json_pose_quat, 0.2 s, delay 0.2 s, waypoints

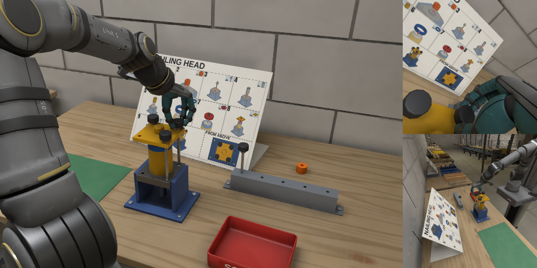R 529 78 219, -1 0 -100, 88 -47 -1, 20, tips 11 22 104, 21 54 105, 6 55 105. Base. Camera -174 -268 605, 82 33 -47, 38 -92 0
{"arm": {"position": [0.529, 0.078, 0.219], "rotation": [0.002, -0.858, -0.514, 0.002], "gripper": 0.020, "thumb": [0.011, 0.022, 0.104], "index": [0.021, 0.054, 0.105], "middle": [0.006, 0.055, 0.105]}, "base": [0.000, 0.000, 0.000]}

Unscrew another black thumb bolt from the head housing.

{"arm": {"position": [0.527, 0.079, 0.218], "rotation": [0.002, -0.595, -0.804, 0.004], "gripper": 0.004, "thumb": [0.014, 0.039, 0.099], "index": [0.018, 0.045, 0.102], "middle": [0.006, 0.048, 0.103]}}
